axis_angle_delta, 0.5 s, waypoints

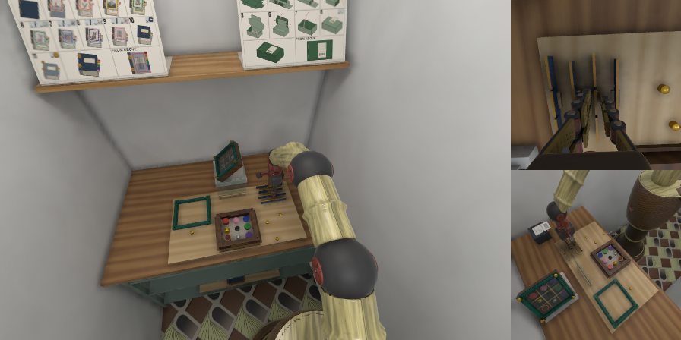R 740 186 57, 0 0 -100, -95 -31 0, 16. Base. Camera 61 204 988, 67 8 -74, 12 -99 0

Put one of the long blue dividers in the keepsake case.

position: 0.0 0.0 0.0; rotation: -0.65 0.74 0.18 0.1; gripper: 0.0
base: 0.0 0.0 0.0
